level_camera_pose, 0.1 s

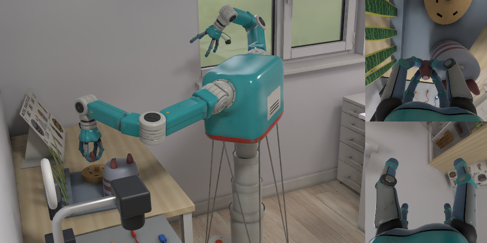R 80 485 2354, -58 76 28, -80 -46 -40, 126, tips 0 -73 123, 72 0 123, 0 72 123, -72 0 123. L -389 749 1640, -2 100 -1, 25 1 97, 20, tips 0 16 122, 17 0 122, 0 -17 122, -17 0 122. Base. Camera 920, -2 35 94, 100 5 0
R520621838442576528420454460126t500500500i500500500m500500500r500500500 L403687660498600499525501597020t500500500i500500500m500500500r500500500 B500500500

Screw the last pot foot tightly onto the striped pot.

L412682663499600499505501600005t500489494i483500491m500518491r518500491
